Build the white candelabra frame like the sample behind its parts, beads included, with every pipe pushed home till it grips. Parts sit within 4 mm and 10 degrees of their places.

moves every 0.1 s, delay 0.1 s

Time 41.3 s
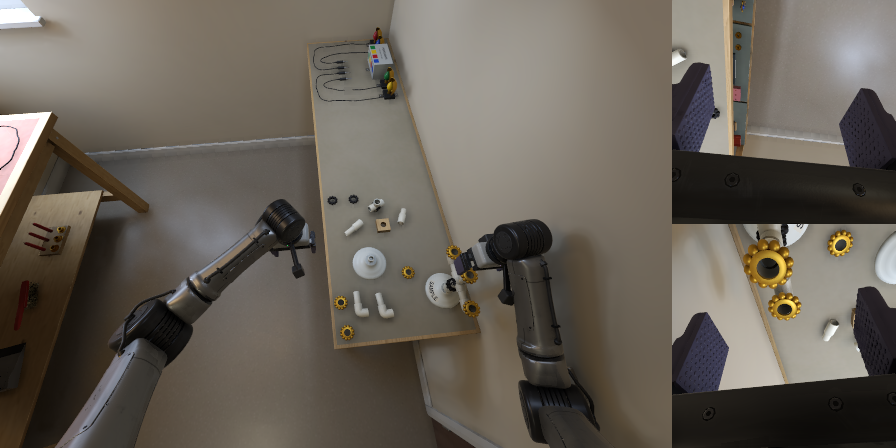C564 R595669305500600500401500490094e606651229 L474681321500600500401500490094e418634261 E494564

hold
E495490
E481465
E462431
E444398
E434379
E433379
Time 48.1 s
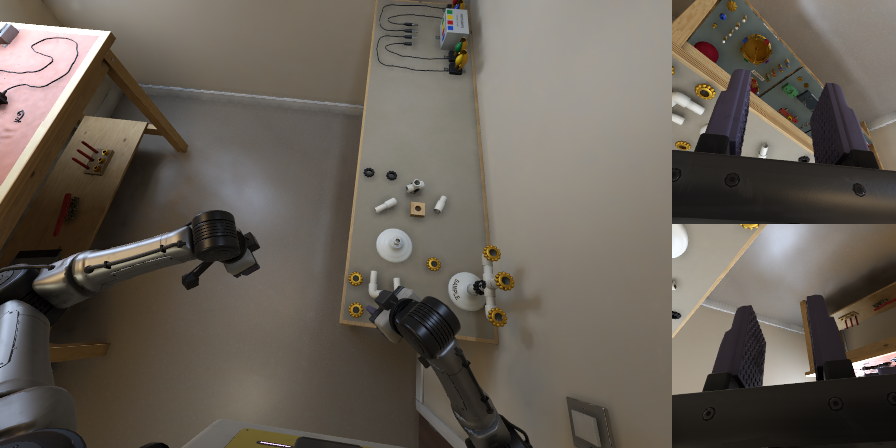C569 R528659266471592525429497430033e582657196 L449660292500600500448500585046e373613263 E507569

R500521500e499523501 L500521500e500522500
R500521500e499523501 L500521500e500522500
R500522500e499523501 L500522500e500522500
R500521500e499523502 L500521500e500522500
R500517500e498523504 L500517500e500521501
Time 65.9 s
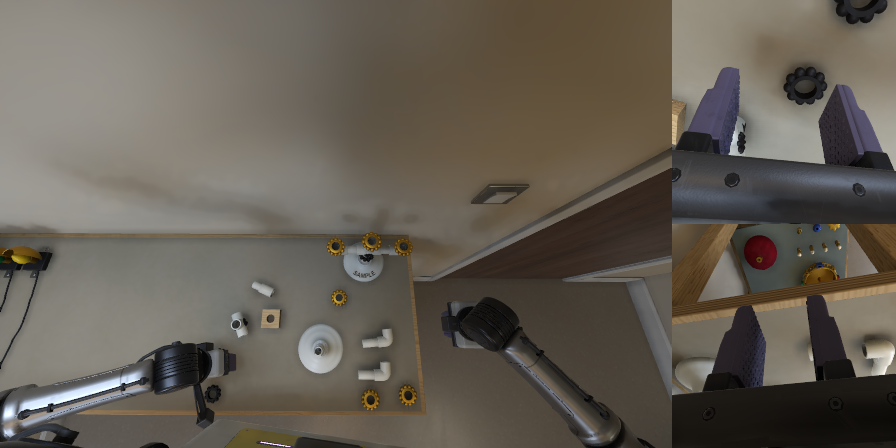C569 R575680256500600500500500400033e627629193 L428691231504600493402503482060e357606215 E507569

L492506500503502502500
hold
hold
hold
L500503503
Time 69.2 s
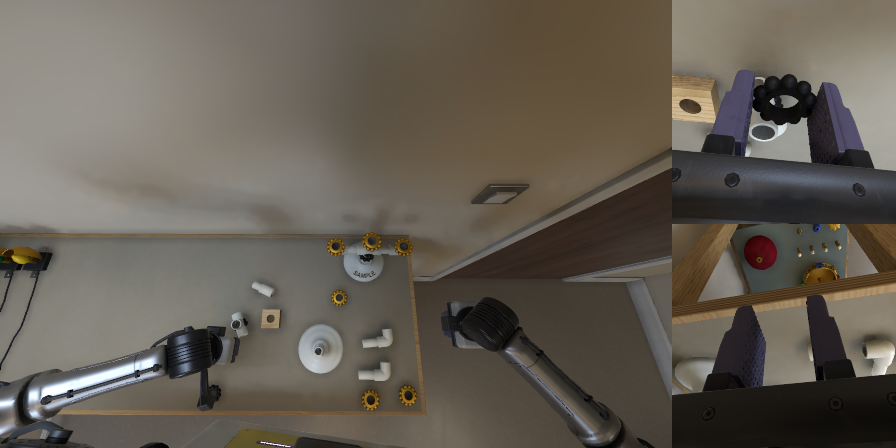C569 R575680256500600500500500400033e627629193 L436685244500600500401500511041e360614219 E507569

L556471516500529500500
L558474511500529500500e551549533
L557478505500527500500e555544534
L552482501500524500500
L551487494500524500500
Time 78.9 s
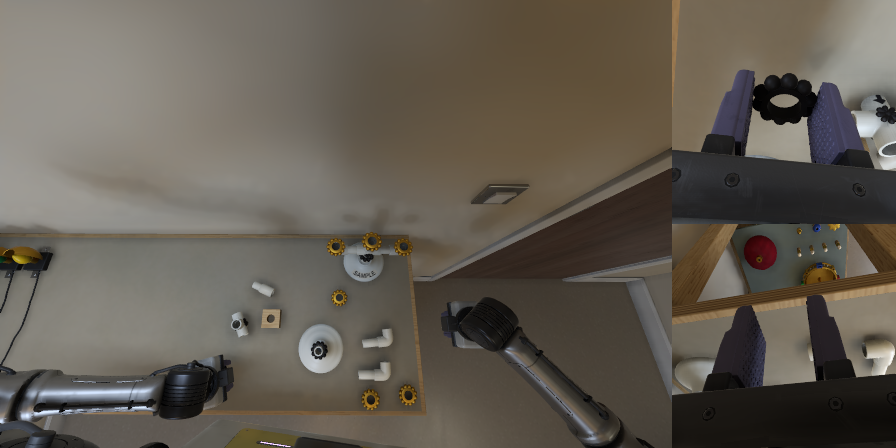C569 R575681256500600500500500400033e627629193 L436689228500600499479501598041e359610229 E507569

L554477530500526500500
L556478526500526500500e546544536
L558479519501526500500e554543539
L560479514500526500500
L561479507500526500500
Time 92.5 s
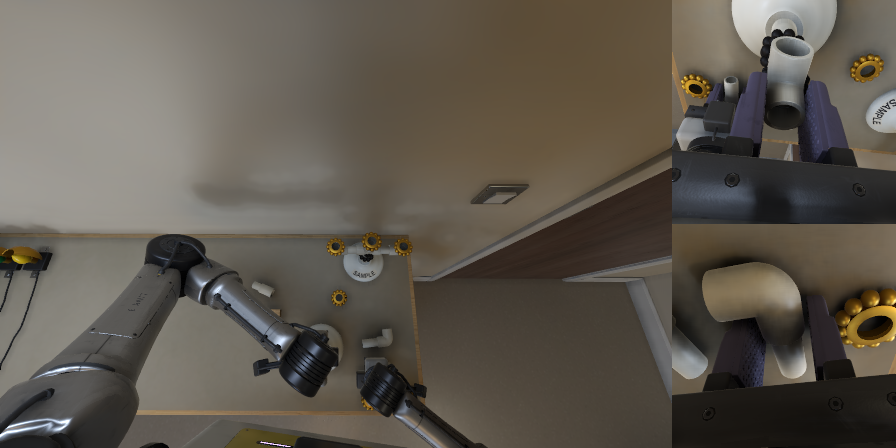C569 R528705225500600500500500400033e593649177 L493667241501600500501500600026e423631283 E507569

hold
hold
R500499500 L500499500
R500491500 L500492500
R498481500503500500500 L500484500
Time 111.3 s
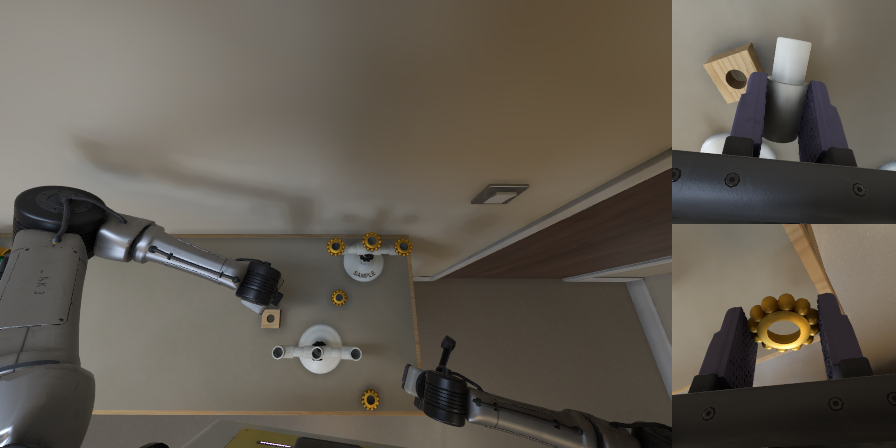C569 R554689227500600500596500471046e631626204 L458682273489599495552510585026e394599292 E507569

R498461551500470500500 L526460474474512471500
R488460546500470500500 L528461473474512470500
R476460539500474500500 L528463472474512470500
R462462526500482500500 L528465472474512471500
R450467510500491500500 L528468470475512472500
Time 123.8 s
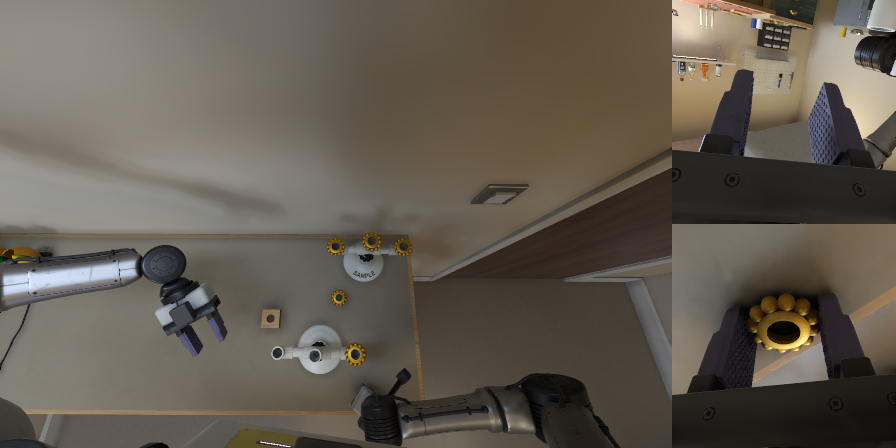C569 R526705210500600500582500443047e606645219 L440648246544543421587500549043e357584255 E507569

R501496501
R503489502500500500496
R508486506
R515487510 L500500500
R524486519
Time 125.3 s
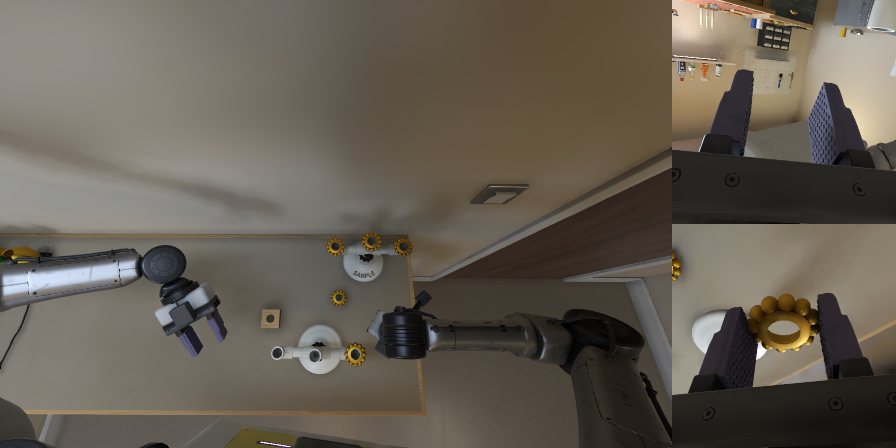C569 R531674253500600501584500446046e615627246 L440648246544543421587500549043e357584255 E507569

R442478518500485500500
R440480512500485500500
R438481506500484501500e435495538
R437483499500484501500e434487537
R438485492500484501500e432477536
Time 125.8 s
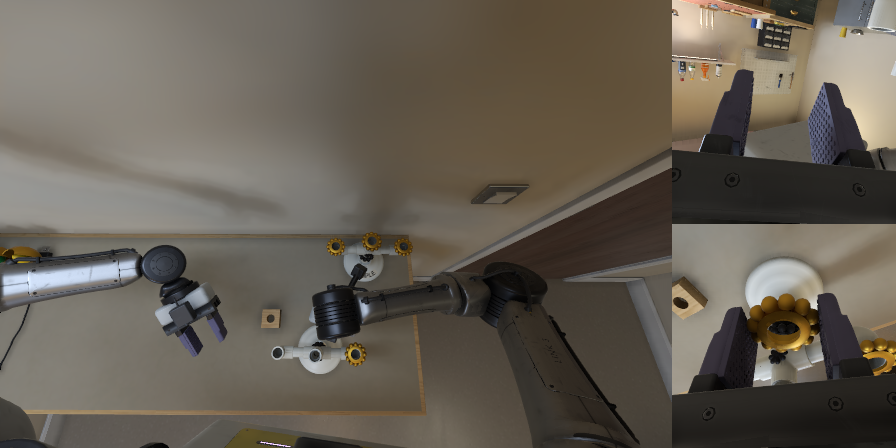C569 R500663260500600500596500471046e584629268 L440648246544543421587500549043e357584255 E507569

R441489483500484500500e432481525
R446492473500485500500e436491510
R458497466500487500500e448502498
R474501464500491501500
R487503471
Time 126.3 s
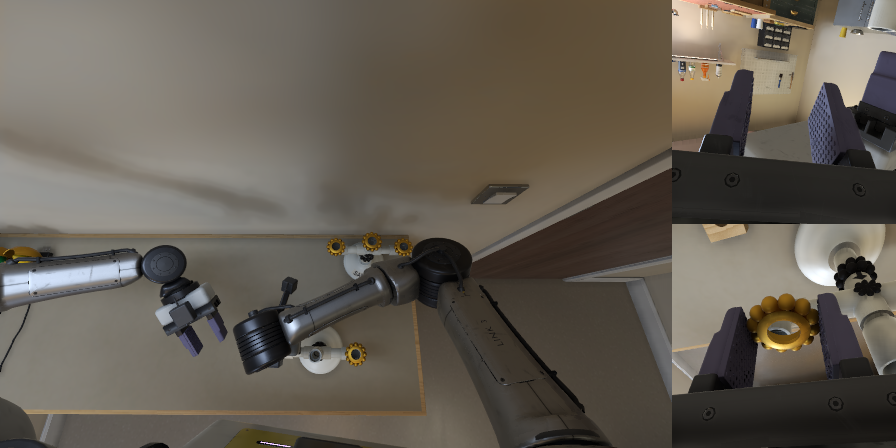C569 R473659248500600501600500497046e551623278 L440648246544543421587500549043e357584255 E507569

R495503482500499500500
R498502492
R500500498
hold
hold
hold
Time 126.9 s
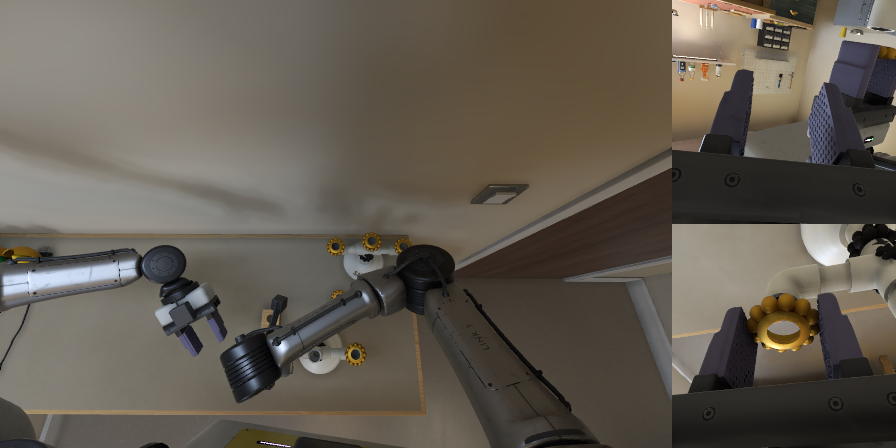C569 R471660241500600501600500499046e545625275 L440648246544543421587500549043e357584255 E507569

R500502500499499500500
R499504500
R499506499
R499507499
R500507500
R500507500
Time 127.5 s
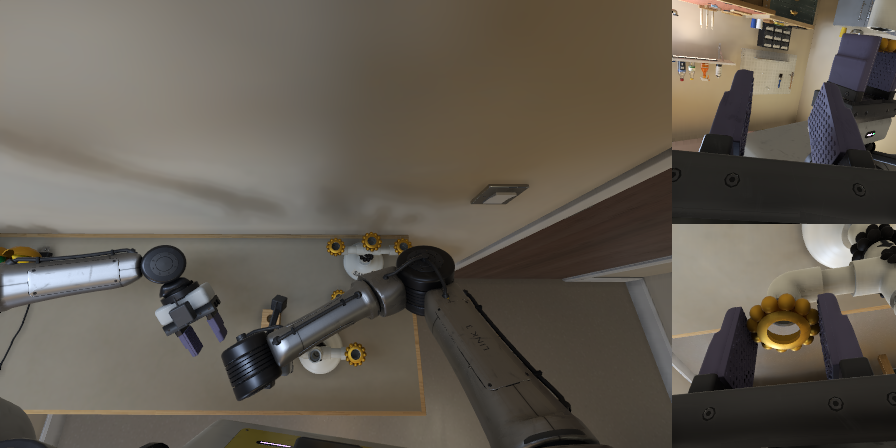C569 R471662241500600500600500499046e545626275 L440648246544543421587500549043e357584255 E507569

R500507500
R500507500
R500506500
R500504500
hold
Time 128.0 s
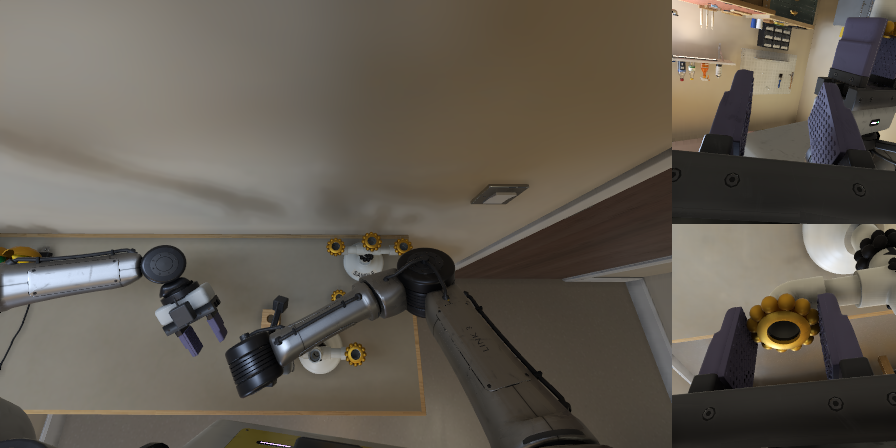C569 R471666241500600500600500499046e545627274 L440648246544543421587500549043e357584255 E507569

hold
hold
R500500500500500500520
hold
hold
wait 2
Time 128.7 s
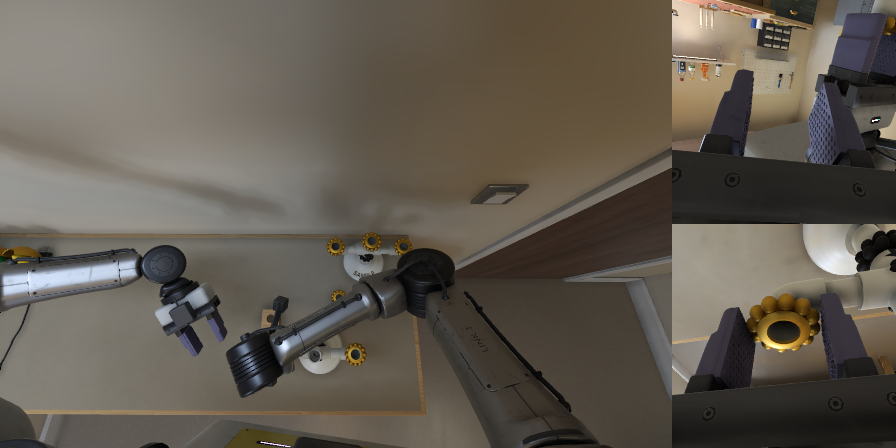C569 R471666241500600500600500499054e545627274 L440648246544543421587500549043e357584255 E507569

hold
hold
hold
R500495500
R501486500
R505472500500503500500
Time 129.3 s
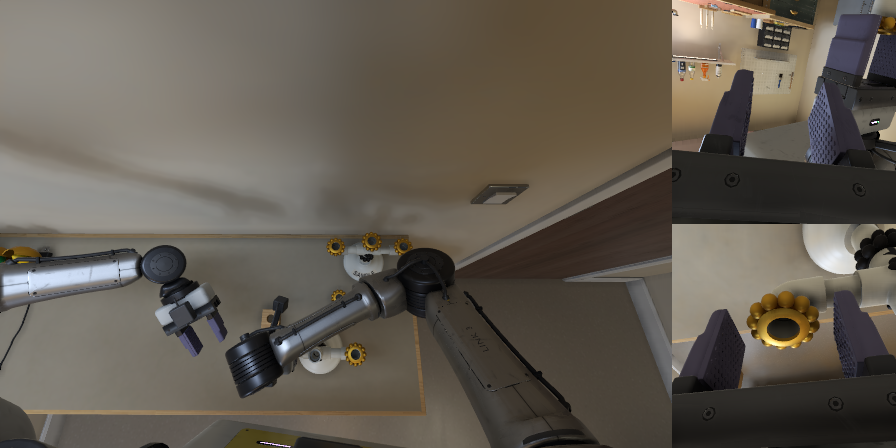C569 R471665241500600500600500499066e545627274 L440648246544543421587500549043e357584255 E507569

R513457501500506500500e500470523
R527455503500512500500e510451535
R542463508500518500500e526445536
R552483513500523499500e547461524
R555503521499525499500e563483508
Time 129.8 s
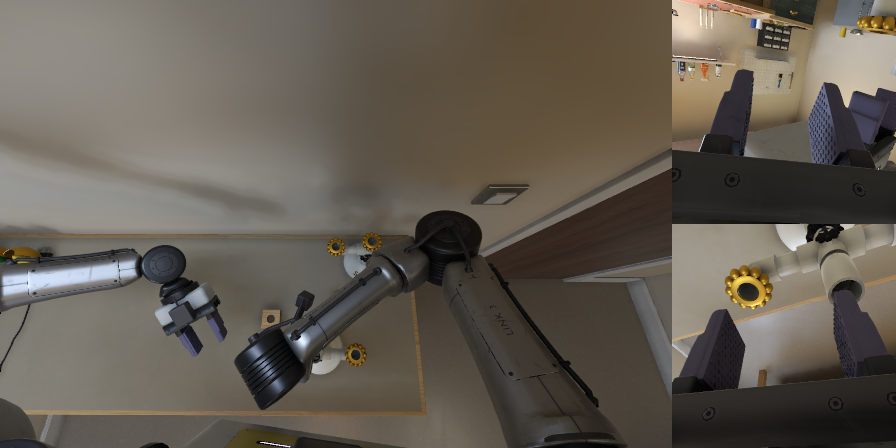C569 R484646243499600500598501480066e550610286 L440648246545543421587500549043e357583255 E507569

R550520530499525500500
R541532535500525500500
R531540537500524499500
R523546538500523499500e541520477
R517550538500523500500e530524475
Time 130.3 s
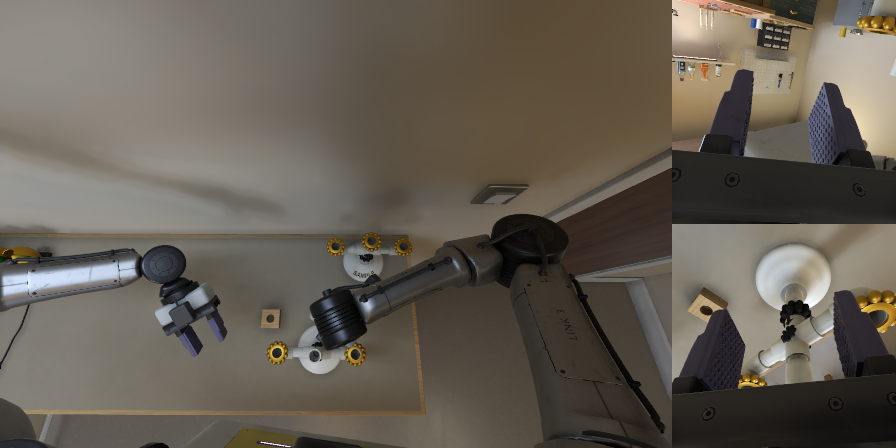C569 R505660259500600500580500440066e581608284 L440648246544543421587500549043e357584255 E507569

R513553536500522500500
R508553533501520500500
R504552527501517500500
R501544519501512500500
R499531510501506500500
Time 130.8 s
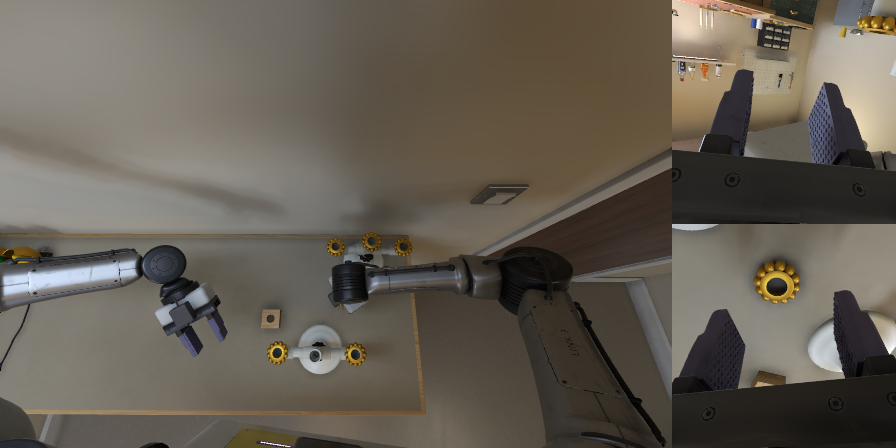C569 R511687276500600500554499416066e590620273 L440648246544543421587500549043e357584255 E507569

R498517504
R499507501
hold
hold
R496503497499501500500
R492507495499502500500
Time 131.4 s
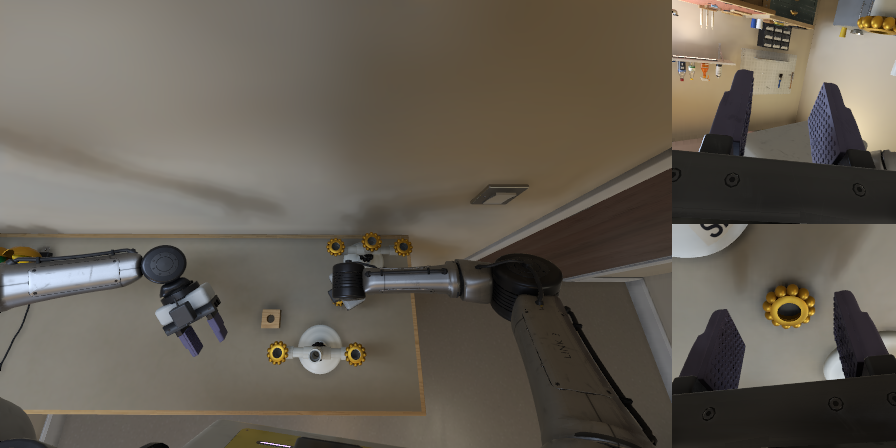C569 R510693278500600500551500414066e588624271 L440648246544543421587500549043e357584255 E507569

R490511494500503500500
R491513495500503500500
R493515495
R495516496500501501500
R498515498
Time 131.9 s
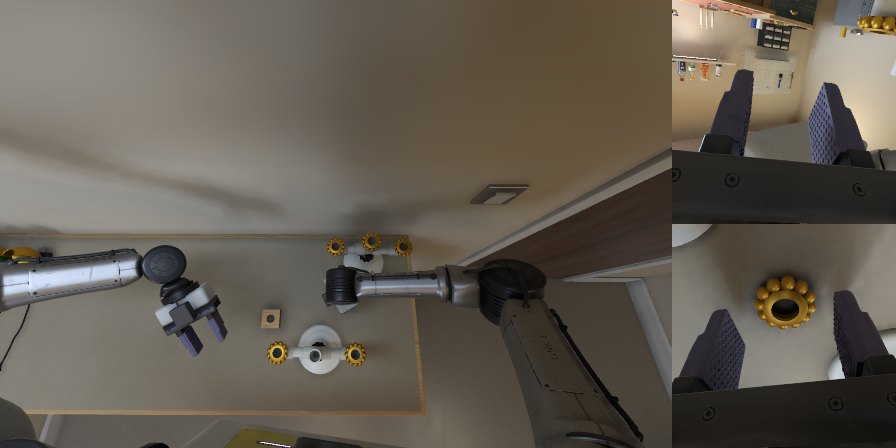C569 R506699275500600499547499412066e584628269 L440648246544543421587500549043e357584255 E507569

R500513500500501500500
R500509501
R499506501
hold
R500501500
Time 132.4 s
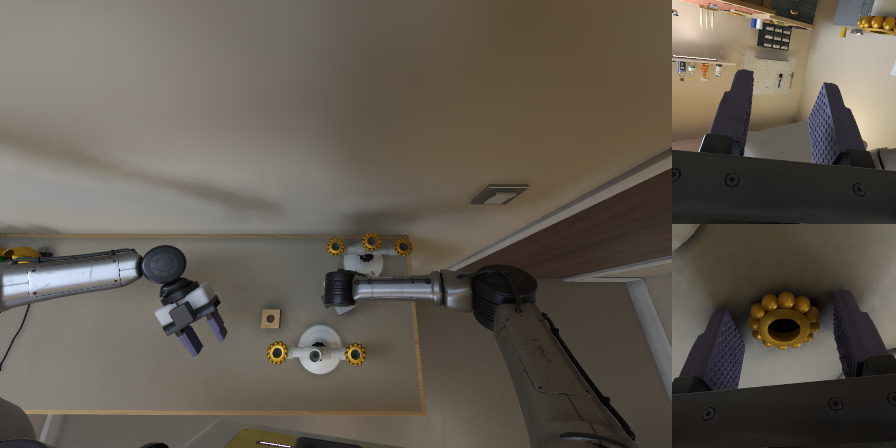C569 R506705275500600499547500411066e582630267 L440648246544543421587500549043e357584255 E507569

hold
hold
R500500500500500500477
hold
hold
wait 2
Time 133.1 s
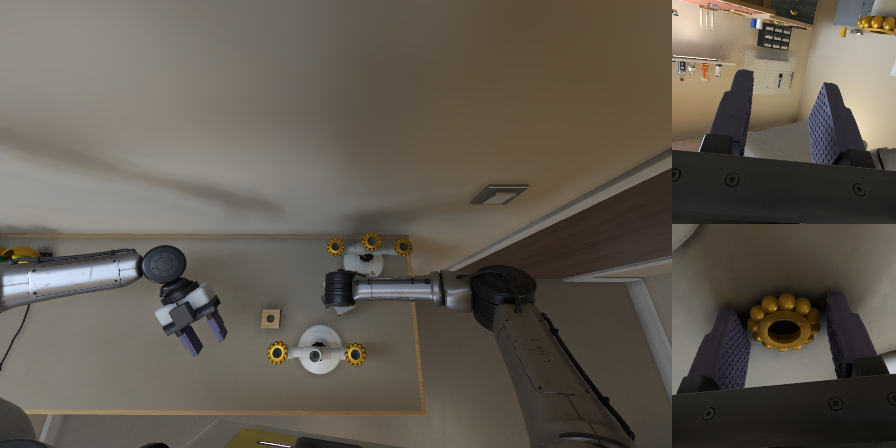C569 R506705275500600500547500412053e582631267 L440648246544543421587500549043e357584255 E507569

hold
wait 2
R500495499500500500496
R500485499
R499469497500497500500
R497453493500492500500
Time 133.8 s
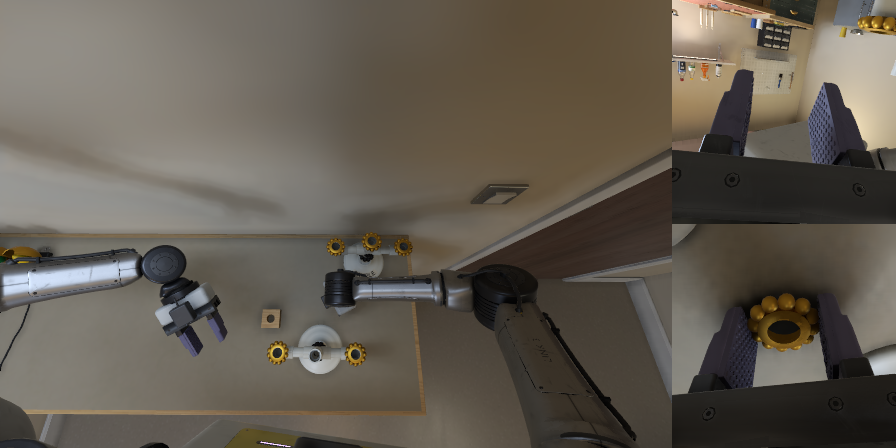C569 R506703274500600500547500412047e583630268 L440648246544543421587500549043e357584255 E507569

R495443487500486500500e504476520
R493439482500482500500e499473523
R492439479500480500500
R491440476500479500500
R489442472499478499500
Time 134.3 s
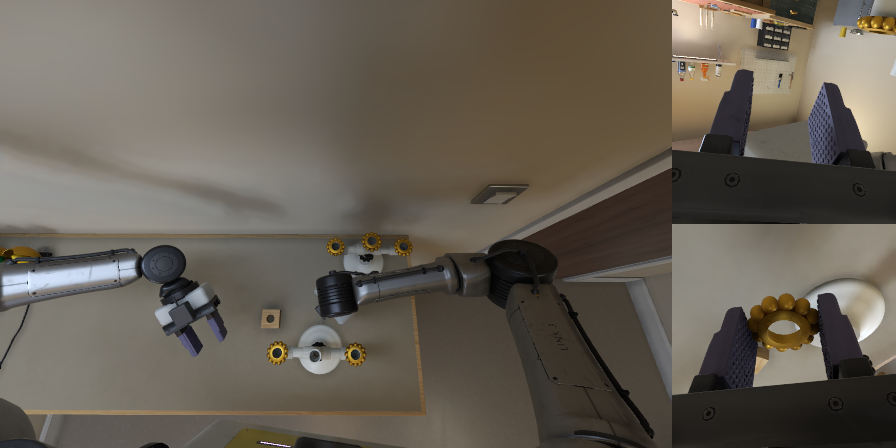C569 R503674267499600500567501425046e584618277 L440648246544543421587500549043e357584255 E507569

R487444468499477499500
R485450464500477500500
R485459460500477500500
R485475461500480500500
R487494467499485500500
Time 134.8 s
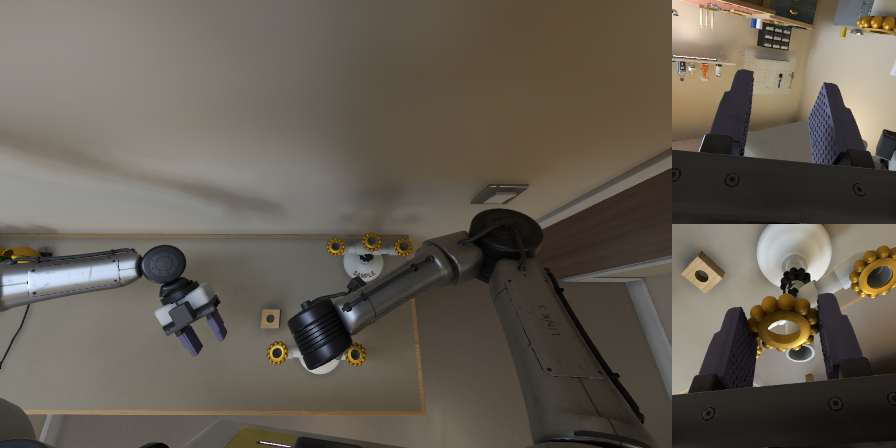C569 R497647251499600500590501457046e570608287 L440648246544543421587500549043e357584255 E507569

R491507476499491500500
R495511487500495500500
R498508496
hold
R500501500
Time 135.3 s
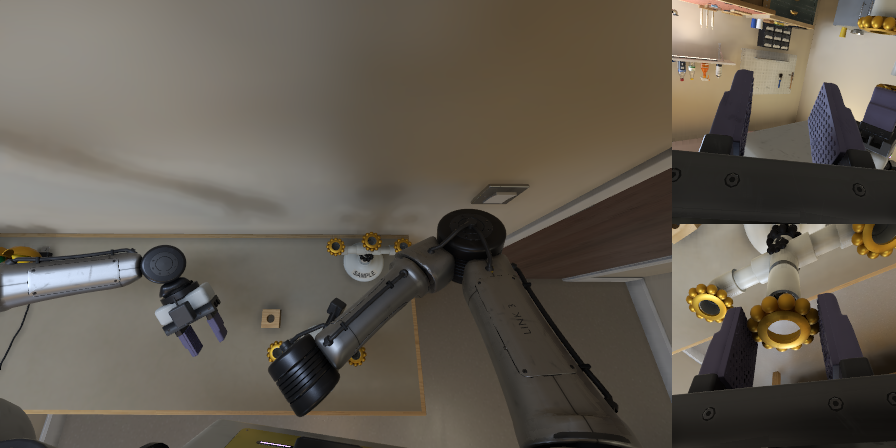C569 R492648240499600500596501472046e560610286 L440648246544543421587500549043e357584255 E507569

hold
hold
R500502501499500499500
R500503501
R500505501
R500505500
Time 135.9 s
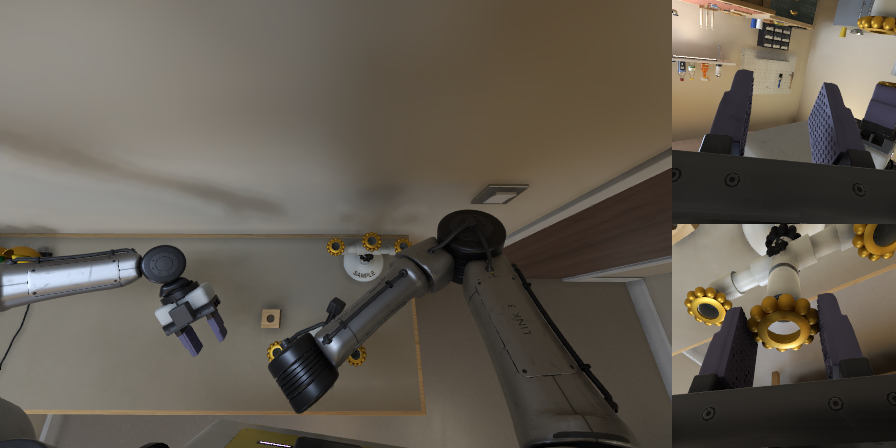C569 R492649240500600499596500472046e560610286 L440648246544543421587500549043e357584255 E507569

R500506500
R500506500
R500507500
R500507500
R500506500
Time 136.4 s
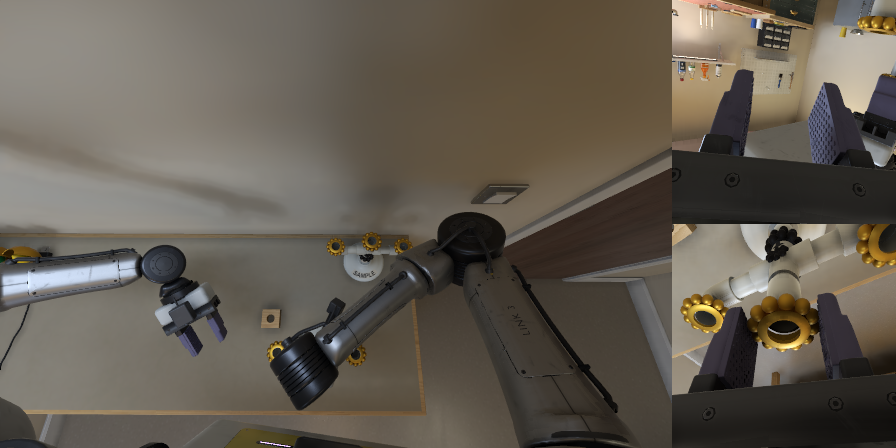C569 R492652240500600499596500472046e560611286 L440648246544543421587500549043e357584255 E507569

R500504500
hold
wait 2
R500500500500500500516
hold
hold
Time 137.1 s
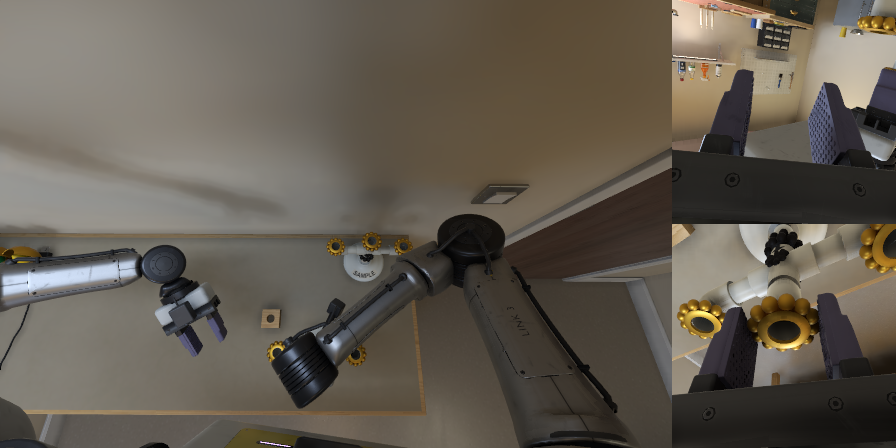C569 R492654240500600499596500472046e561612285 L440648246544543421587500549043e357584255 E507569

hold
hold
hold
R500495500
R500488501
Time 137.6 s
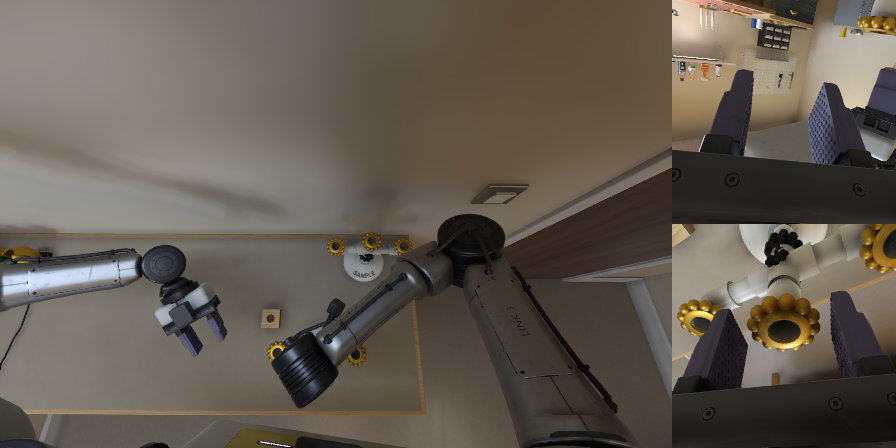C569 R492654240500600499596500472062e561612285 L440648246544543421587500549043e357584255 E507569

R502483507
R505482517
R511486532
R516492548
R519496556
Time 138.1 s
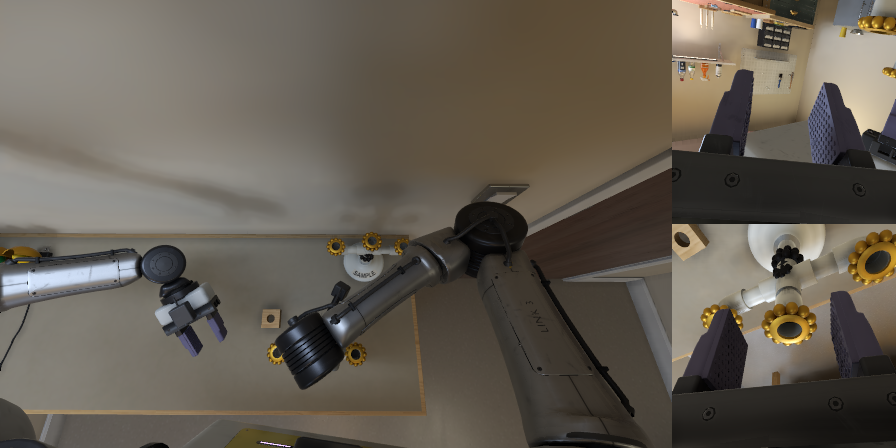C569 R495647250500600499596500472062e565606288 L440648246544543421587500549043e357584255 E507569

R519497556
R515498546
R510498532
R506499517
R502500506
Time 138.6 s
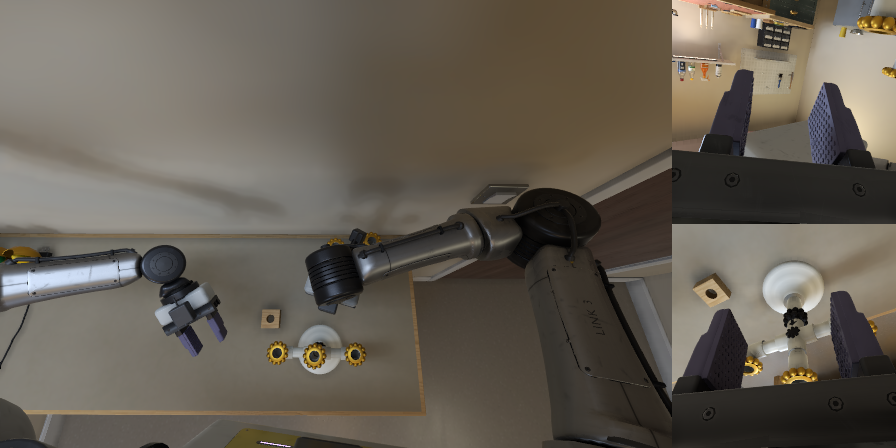C569 R503645273500600499596500472062e582596289 L440648246544543421587500549043e357584255 E507569

hold
hold
hold
hold
hold
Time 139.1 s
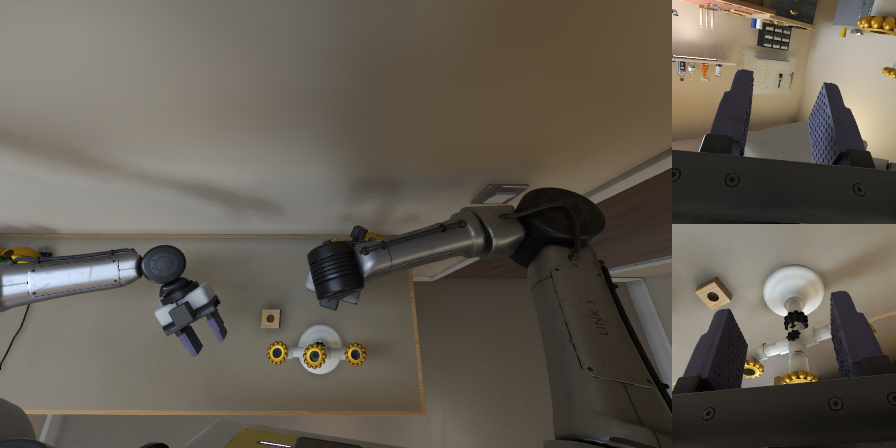C569 R503645273500600499596500472062e583595289 L440648246544543421587500549043e357584255 E507569

hold
hold
hold
hold
hold
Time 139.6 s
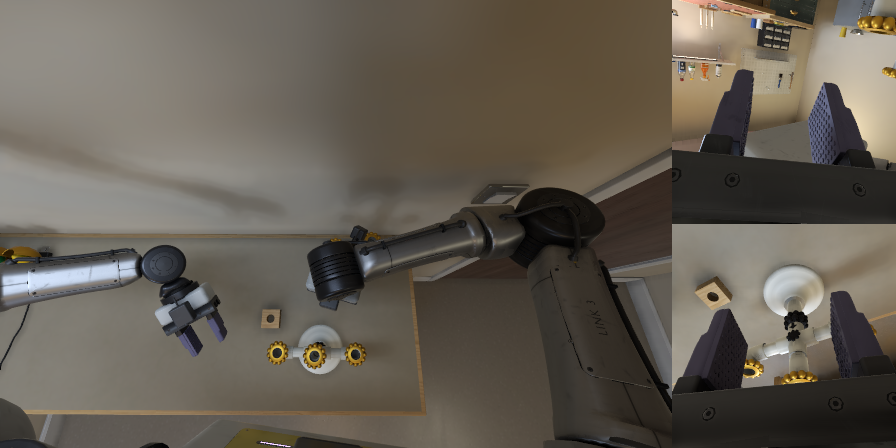C569 R503645273500600499596500472062e583595289 L440648246544543421587500549043e357584255 E507569

done
